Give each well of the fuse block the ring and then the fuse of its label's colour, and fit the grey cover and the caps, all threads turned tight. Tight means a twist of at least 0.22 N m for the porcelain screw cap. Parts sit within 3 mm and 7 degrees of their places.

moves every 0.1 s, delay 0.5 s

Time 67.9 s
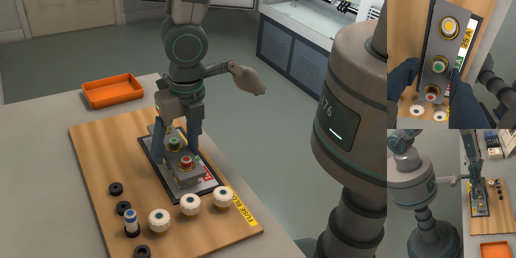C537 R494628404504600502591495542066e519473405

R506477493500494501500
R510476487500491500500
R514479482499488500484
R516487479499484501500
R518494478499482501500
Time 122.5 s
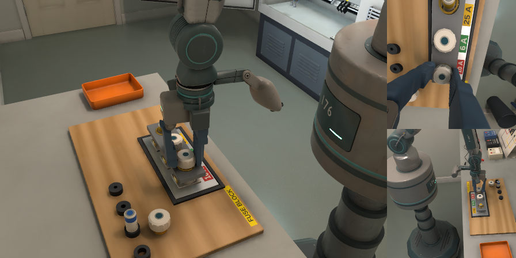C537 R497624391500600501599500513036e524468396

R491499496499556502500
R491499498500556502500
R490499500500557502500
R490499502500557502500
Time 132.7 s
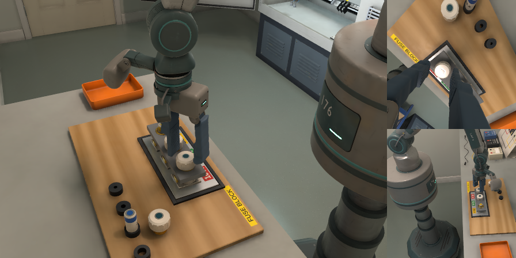C537 R487618392500600500411500545046e525466399

R499499475499450500500
R499499475499450500500
R498498475499451500500
R498499475499451500500
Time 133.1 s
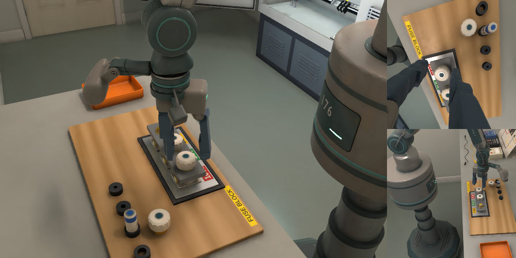C537 R487616385500600500400500502050e526466396

R498499475499451500500
R498499475499451500500
R499499476500451500500
R499500476500452500500
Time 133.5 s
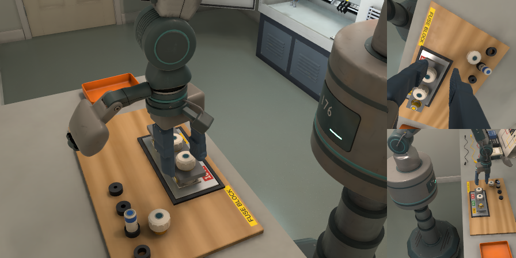C537 R486616375500600501423500436050e527467389

R499504479499458500500
R499508483499466499500
R499511489500477499500
R500512494500486500500
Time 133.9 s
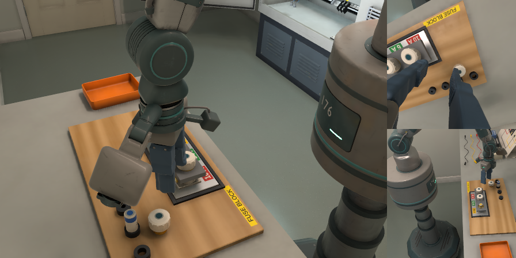C537 R484616363500600501492501400050e528469382

R501512498
R501511500499498500500
R500508501
R501506502
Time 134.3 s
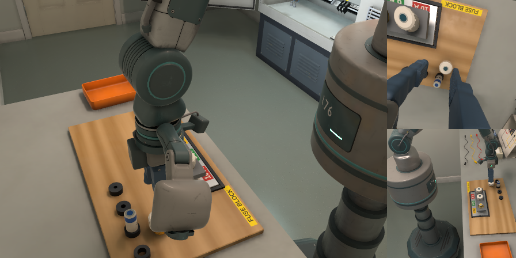C537 R483619356500600501539500408050e528472378

R501503501
hold
hold
hold
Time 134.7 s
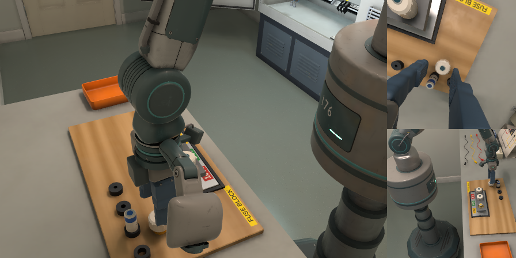C537 R483624354500600500547500412050e526476375

hold
hold
R501499502
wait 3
R501502501
R501505502
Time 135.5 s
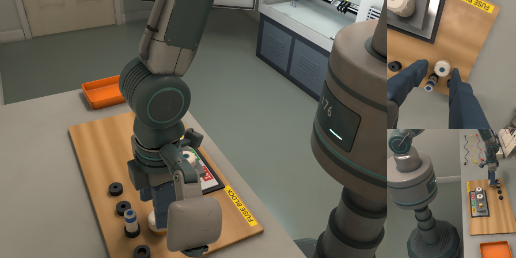C537 R483626354500600500546500411050e525478375

R501509502
R501511502
R500510502
R499508503500501501500
R500504503
